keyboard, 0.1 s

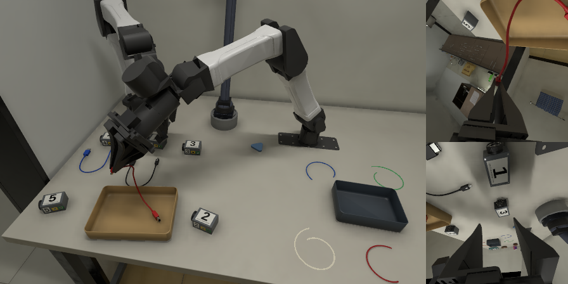R -141 460 650, 49 86 -12, 21 2 98, 65. L -214 399 405, -68 49 -55, 71 25 -65, 7. Camera 565, 0 63 78, 100 0 0

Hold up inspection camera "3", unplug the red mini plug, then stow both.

L> a8 f13 w1 i3 q3 j1 x7
